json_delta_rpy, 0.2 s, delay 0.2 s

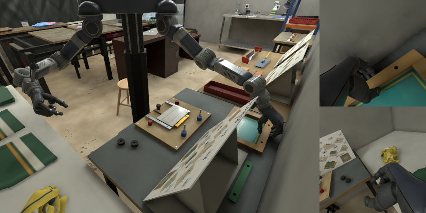R 511 -301 141, 0 82 -57, 100 0 0, 25, tips 15 19 124, 15 74 125, 7 44 74, -10 40 66, -22 39 60. L 624 605 19, 0 0 -100, -70 -71 0, 24, tips 15 -26 124, 21 -65 125, 4 -65 125, -13 -65 122, -28 -62 109. Base. Camera 1129 81 561, -82 6 -58, 8 100 -1

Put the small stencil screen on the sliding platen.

{"left": {"position": {"x": -0.1, "y": 0.2, "z": 20.0}, "grip": 0.09}}
